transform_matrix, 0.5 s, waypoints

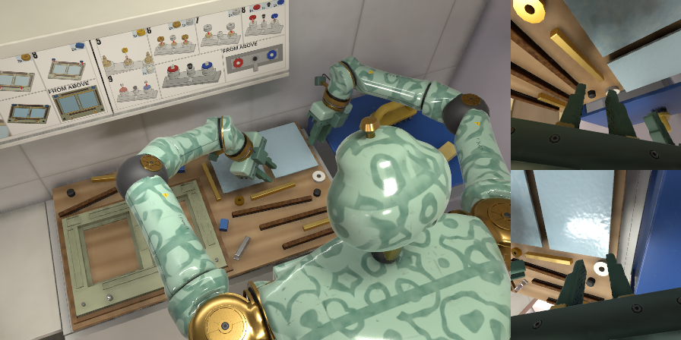R 559 -174 951, -8 30 -95, 23 -92 -31, 28. L 508 -15 938, -13 -55 -82, 75 -60 28, 28. Base. Camera -155 283 1938, 55 -21 -81, -35 -94 1
right matrix: 0.969 0.234 -0.079 0.559 0.247 -0.921 0.303 -0.174 -0.002 -0.313 -0.950 0.951; gripper: 0.028
left matrix: 0.650 0.748 -0.134 0.508 0.579 -0.602 -0.551 -0.015 -0.492 0.280 -0.824 0.938; gripper: 0.028
base: 0.000 0.000 0.000

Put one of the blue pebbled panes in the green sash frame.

right matrix: 1.000 0.005 0.003 0.578 0.003 -0.940 0.341 -0.171 0.004 -0.340 -0.940 0.910
left matrix: 0.998 0.064 -0.016 0.570 0.055 -0.938 -0.342 -0.047 -0.037 0.340 -0.940 0.905
